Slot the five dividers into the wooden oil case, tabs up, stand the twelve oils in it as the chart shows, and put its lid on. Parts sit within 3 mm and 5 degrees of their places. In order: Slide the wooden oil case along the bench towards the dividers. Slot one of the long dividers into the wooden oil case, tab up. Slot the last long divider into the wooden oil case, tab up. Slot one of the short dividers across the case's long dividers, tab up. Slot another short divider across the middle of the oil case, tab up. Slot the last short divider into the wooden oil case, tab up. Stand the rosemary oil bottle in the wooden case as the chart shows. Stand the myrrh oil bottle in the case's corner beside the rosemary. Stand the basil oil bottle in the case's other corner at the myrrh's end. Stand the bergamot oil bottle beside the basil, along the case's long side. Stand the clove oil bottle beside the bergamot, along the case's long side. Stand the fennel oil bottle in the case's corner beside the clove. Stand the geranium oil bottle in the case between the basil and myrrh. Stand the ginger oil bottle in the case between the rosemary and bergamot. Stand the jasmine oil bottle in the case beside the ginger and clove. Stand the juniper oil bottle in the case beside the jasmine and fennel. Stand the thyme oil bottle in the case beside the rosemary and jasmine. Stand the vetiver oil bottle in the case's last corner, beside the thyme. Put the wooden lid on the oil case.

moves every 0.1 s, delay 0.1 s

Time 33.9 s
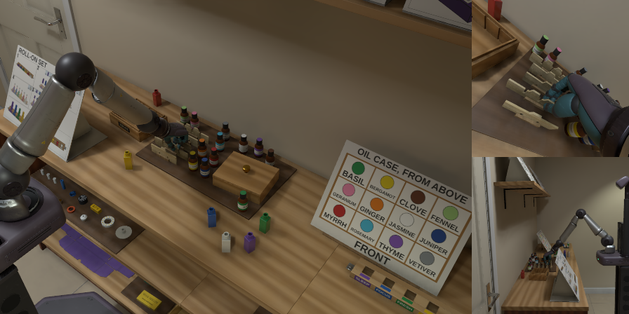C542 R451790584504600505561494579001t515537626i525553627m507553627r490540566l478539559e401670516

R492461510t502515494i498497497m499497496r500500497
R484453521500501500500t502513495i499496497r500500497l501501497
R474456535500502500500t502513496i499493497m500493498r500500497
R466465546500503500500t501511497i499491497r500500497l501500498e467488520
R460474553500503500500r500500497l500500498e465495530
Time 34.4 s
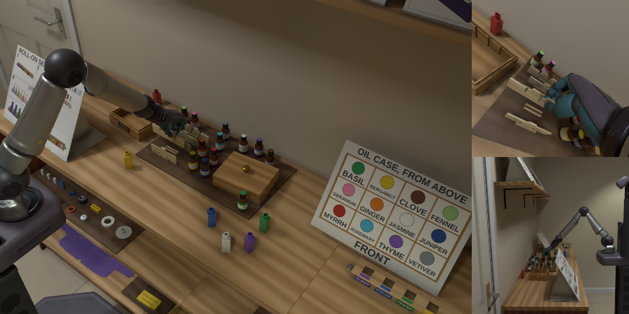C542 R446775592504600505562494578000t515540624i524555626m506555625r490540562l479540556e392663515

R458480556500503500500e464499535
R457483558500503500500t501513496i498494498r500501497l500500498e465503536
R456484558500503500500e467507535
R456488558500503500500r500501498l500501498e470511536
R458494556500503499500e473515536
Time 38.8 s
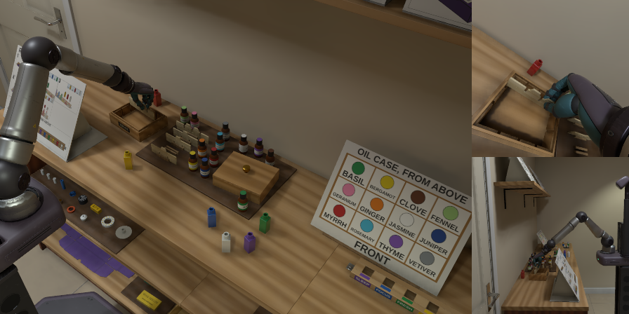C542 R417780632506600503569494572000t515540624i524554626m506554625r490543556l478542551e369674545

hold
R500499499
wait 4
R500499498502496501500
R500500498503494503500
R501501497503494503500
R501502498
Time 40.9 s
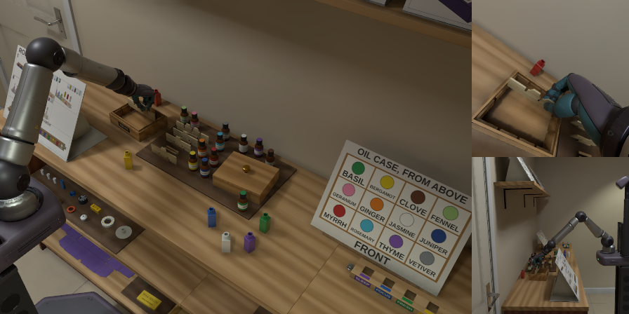C542 R417782632503600506565494576000t515540625i524554626m506554625r490543556l478542551e372674544

hold
R500500499
R500502499
R500505499
R500506498
R501506498
R500506498
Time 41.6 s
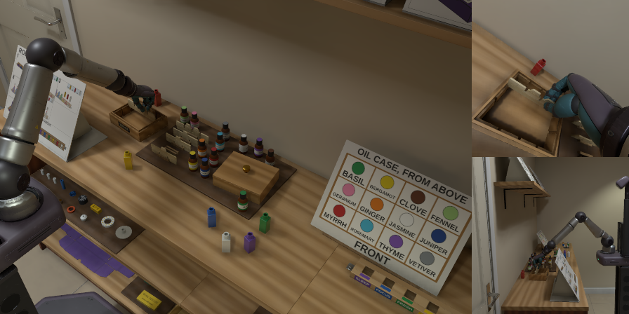C542 R417783632503600506565494576000t515540625i524554626m506554625r490543556l478542551e372675545

R500507499
R500507499
R500507499
R500506499
R500506498
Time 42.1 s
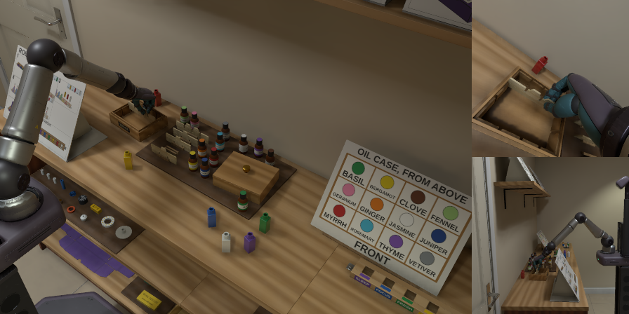C542 R417787632503600506565494576000t515540625i524554626m506554625r490543556l478542551e371677547

R500506498
R500507498
R500507499
R500506499
R500505499
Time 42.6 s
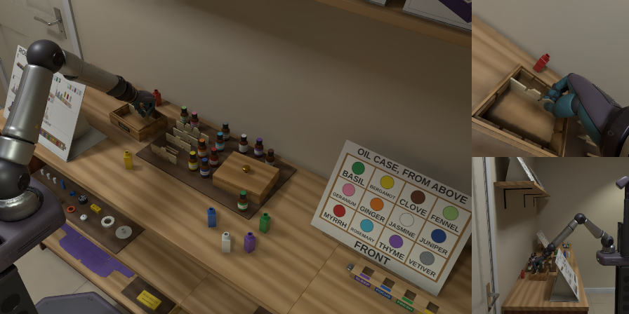C542 R417790632503600506565494576000t515540625i524554626m506554625r490543556l478542551e370679549

R500503499
R500502499
hold
hold
Rt500509497i499495498m500496498
R500499498t500503499i500498499m500499499
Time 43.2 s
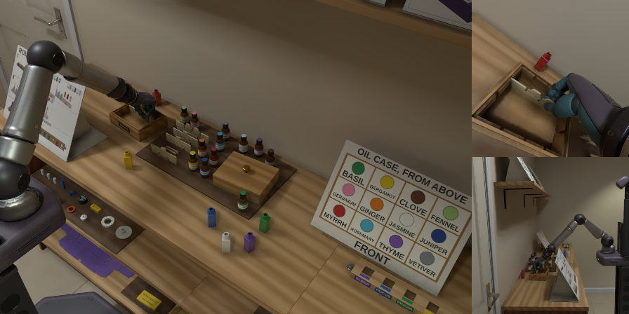C542 R417791632503600506565494576000t515539625i524554626m506554625r490543556l478542551e370680549

R500498498t500499500i500501500m500501500
R500496498t500497500i500503500m500503500
R501487499t500495500i500505500m500505500
R503477498t500494500i500506500m500506500r500498504l501498503
R513468493t500496500i500504500m500504500l500499503
R526466487500499500500r500498507l500499504
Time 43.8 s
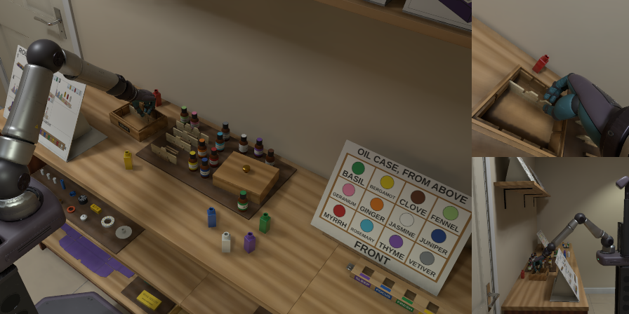C542 R418785631503600506565494576013t515533625i524561626m506561625r490541559l478541553e372676546

R542470480r500500504l500499502
R553478475500498500500r500500504l501498504
R559484473500498500500
R561486472500498500500r500500502l501499503
R562487471500498500500r500500502
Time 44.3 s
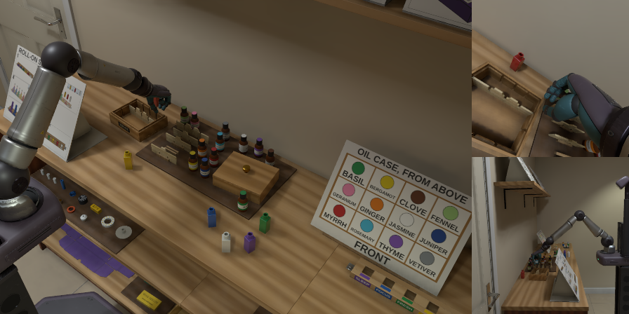C542 R438776622503600505563494577014t515533625i524561626m506561625r490541564l479539558e390673533

R562487471500498500500e553510461
R562488471500498500500r500499501e551514461
R560491472e547518463
R553498475500499500500
R543507480500499500500
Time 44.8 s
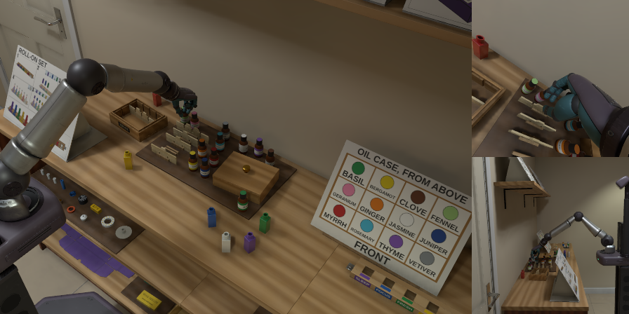C542 R462773611503600505561494579014t515533625i524561626m506561625r490540566l479539559e409678518

R527513487
R513515493
R504512497
R501507498
hold
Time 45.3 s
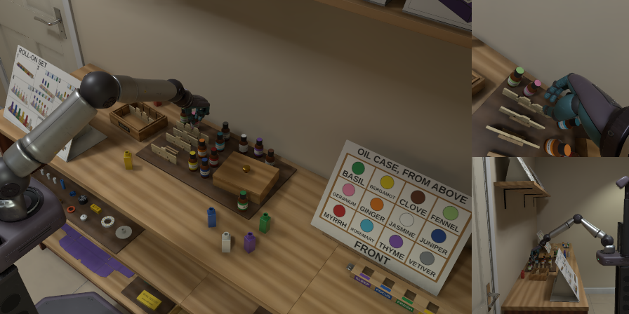C542 R469778608503600505561494579014t515533625i524561626m506561625r490540566l479539559e414683515

R499501499
hold
hold
hold
R499508500
R499517500500499499500
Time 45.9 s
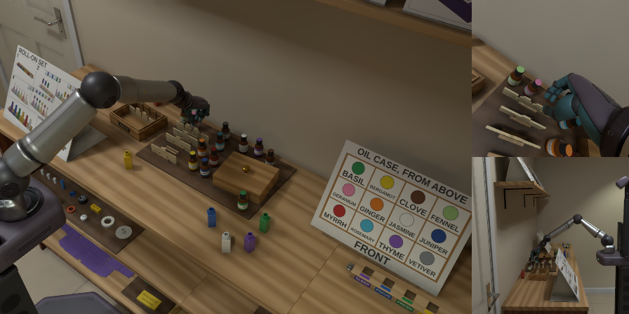C542 R469778608503600505561494579014t515533625i524561626m506561625r490540566l479539559e414683516

R498526500
R498529500
R498526499500500500500
R500520499
R500512499
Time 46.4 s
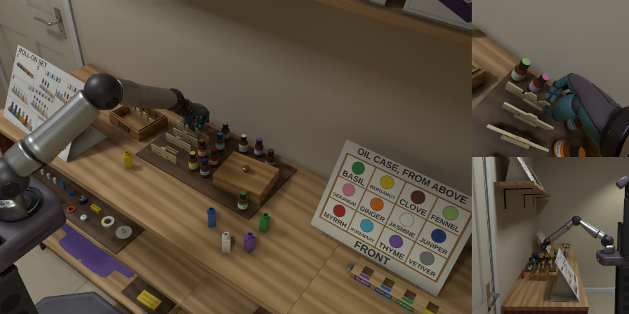C542 R469788608504600505560494580014t515533625i524561626m506561625r490540566l479539559e415688520

hold
hold
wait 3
R499499500
hold
hold
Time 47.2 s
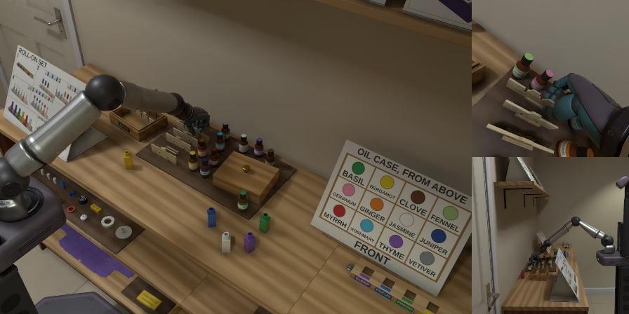C542 R469791608504600505560494580014t515533625i524561626m506561625r490540566l479539559e416689520

hold
Rt500506500i500494500m500495500
hold
Rt500506500i500494500m500495500
Rt500506500i500493500m500495500
R499497499t500505500m500495500
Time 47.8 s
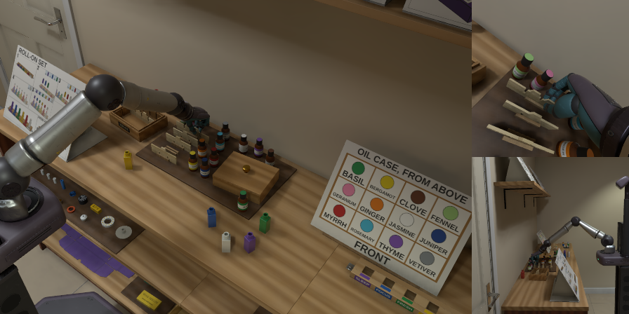C542 R469790608504600505560494580002t515538625i524555626m506555626r490540566l479539559e416689520

R499489499t500504498i499497498m500499499
R498478499t501509497i498496498m500498498r500500499
R491464501t502514495i498495497m499496497r500500497l501501498
R481456504500501500500t502514495i498494497
R465458508500502500500m499495497r500500497l501500497
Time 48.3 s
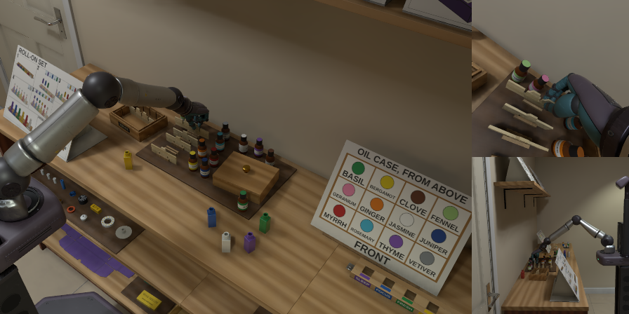C542 R467781609504600505560494579000t515540625i524554626m506555625r490540564l479539557e413683518

R452464512500502500500r500500497l500500498
R443473514500503500500t502511496m500494497l500500498
R439479515500503500500i499493498r500500497l500500498e452472518
R437483515500503500500
R436485515500503500500r500501497l500501498
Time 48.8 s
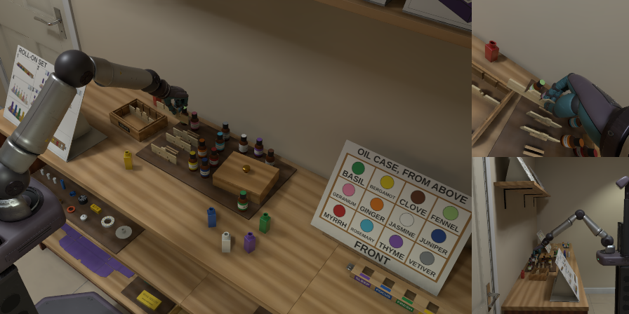C542 R445770615504600505563494577000t515540624i524554626m506555625r490540560l479539554e394670524

R436486515500503500500
R436488515500503500500
R437493515500503500500t501512496m500495498r500501498l500501498
R439500515500503500500
R451513512
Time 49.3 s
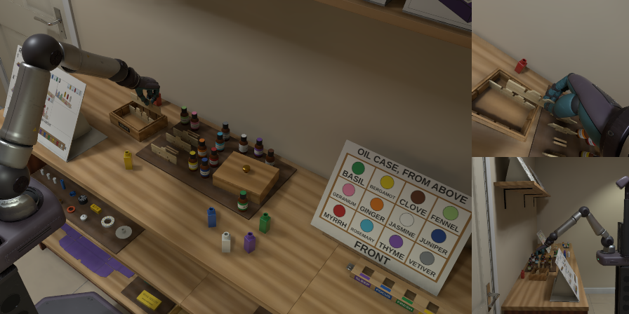C542 R419767622504600505566494574000t515540624i524554626m507555625r490541557l478541551e373664531

R465522508r500501499l500501499
R481525503
R491522500
R497514499
R499508499
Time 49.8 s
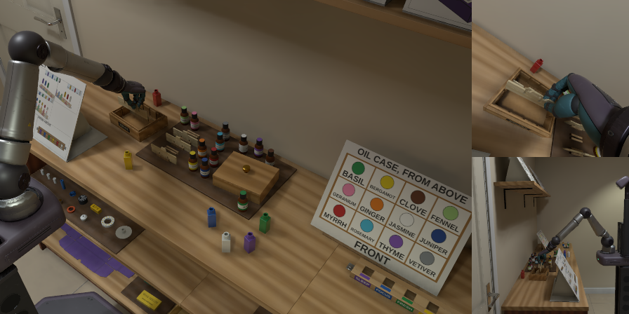C542 R410775624504600504567494574000t515540624i524554626m507555625r490542556l478542550e365667538

R500503499500500500500
hold
hold
hold
hold
hold
R501499498
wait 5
Rt503512496r499501500
hold
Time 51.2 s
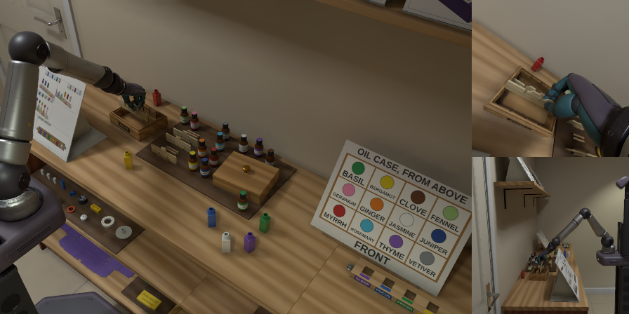C542 R410776624504600504567494574000t515540624i524554626m507555625r490542556l478542550e365667539

R500499499500502500500e503500500
R500500499500504500500e501501502
R500501499500505501500e499502503
R499503499500504501500
R499504499
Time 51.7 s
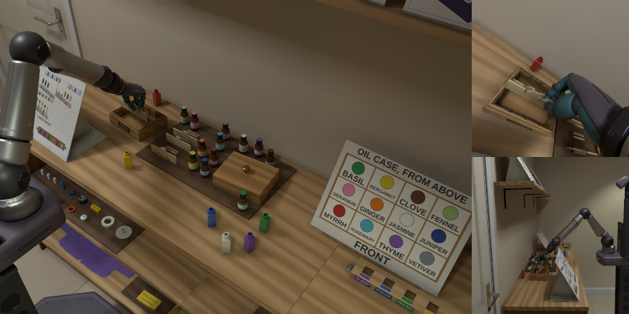C542 R410776624504600504570494571000t515540624i524554626m507555625r490543556l478542550e365668540

R500505499
R500506499500501500500
R500508498
R500508498
R500508498
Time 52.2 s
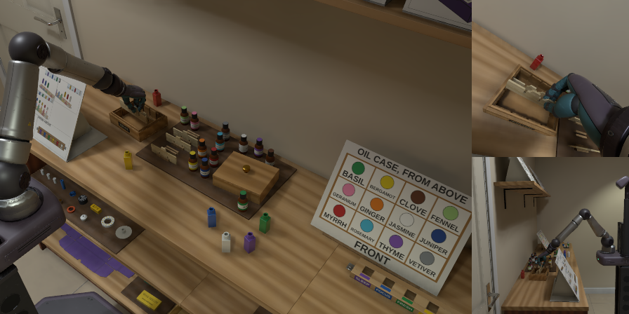C542 R410779624504600504571495570000t515540624i524554626m507555625r490543556l478542550e363669542

R501506499
R500504499
R500502499
hold
hold
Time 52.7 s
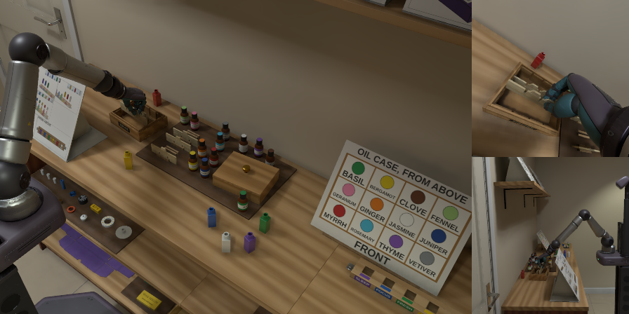C542 R410781624504600504572495570000t515540624i524554626m507555625r490543556l478542550e363670543

hold
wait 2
R500498498
R500496498
R500495499
R500495499
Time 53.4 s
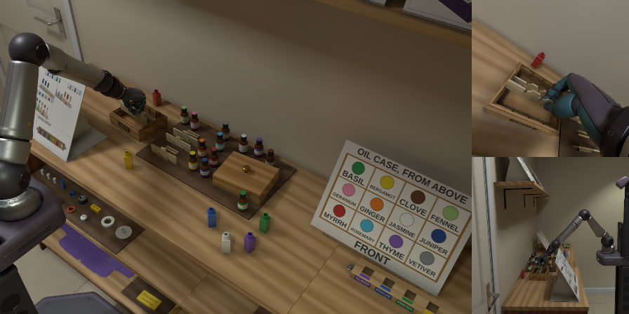C542 R410781624504600504572495570000t515540624i524554626m507555625r490543556l478542550e363670542

R500496499
hold
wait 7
R500499498500499500500
R501500498500498500500
R501501499
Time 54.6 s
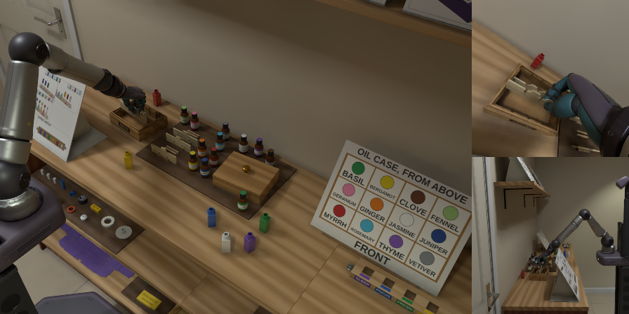C542 R410780624504600504571495570000t515540624i524554626m507555625r490543556l478542550e363670542

R501502499
R500503499500499500500
R500503498
R500502498
hold
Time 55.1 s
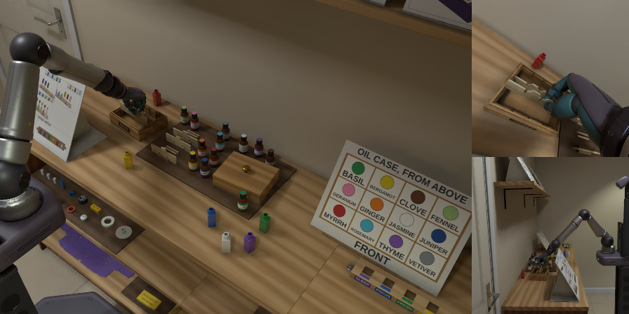C542 R410781624504600504570495571000t515540624i524554626m507555625r490543556l478542550e363670542

R500500499
R500500499
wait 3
R500500498
R500503498
R500505498
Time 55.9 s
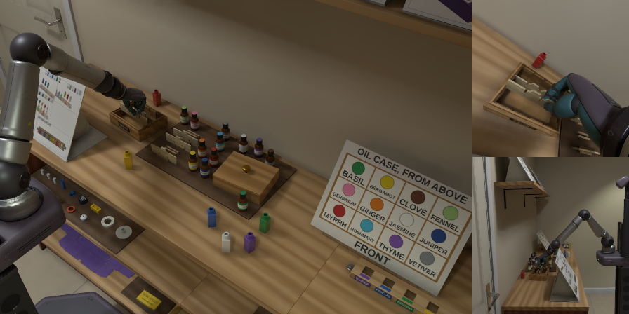C542 R410782624504600503570495571000t515540624i524554626m507555625r490543556l478542550e363671543

R500506499
R500506499
R500506499
R501506499
R501507499
